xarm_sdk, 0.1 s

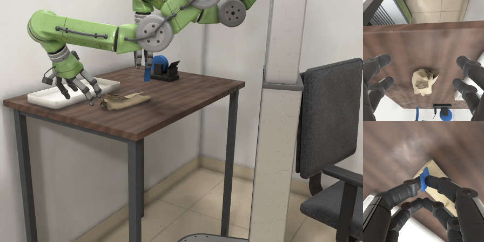R 362 -121 131, 2 -5 -100, -43 90 -5, 0, tips 18 -4 148, 18 9 148, -18 4 148, -18 -7 148. L 484 134 76, -21 -45 -87, 91 -42 0, 90, tips 18 53 147, 18 -53 147, -18 -53 147, -18 53 146. Base. Camera -56 1344 441, 17 -93 -32, -98 -19 3
right.set_servo_cartesian([361.7, -121.2, 130.7, -177.0, 0.0, -154.4])
right.set_gripper_position(0)
right.move_thumb(17.6, -4.0, 147.8)
right.move_index(18.4, 9.4, 147.6)
right.move_middle(-18.4, 3.7, 148.0)
right.move_ring(-18.4, -6.9, 147.7)
left.set_servo_cartesian([483.8, 134.1, 76.5, 179.9, 29.8, 65.4])
left.set_gripper_position(604)
left.move_thumb(18.4, 53.0, 146.8)
left.move_index(18.4, -52.6, 146.7)
left.move_middle(-18.4, -52.7, 146.9)
left.move_ring(-18.4, 53.1, 146.4)
base.move(0.0, 0.0, 0.0)

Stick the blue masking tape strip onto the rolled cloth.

right.set_servo_cartesian([359.0, -77.5, 121.2, -178.6, -0.3, -137.9])
right.move_thumb(18.2, 9.0, 141.2)
right.move_index(18.4, -7.9, 139.9)
right.move_middle(-18.4, -13.8, 138.8)
right.move_ring(-18.4, 9.2, 139.6)
left.set_servo_cartesian([484.0, 134.2, 76.2, 179.9, 29.7, 65.3])
left.set_gripper_position(602)
left.move_thumb(18.4, 52.9, 146.9)
left.move_index(18.4, -53.0, 146.7)
left.move_middle(-18.4, -53.0, 146.9)
left.move_ring(-18.4, 52.5, 147.0)
base.move(0.0, 0.1, 0.0)
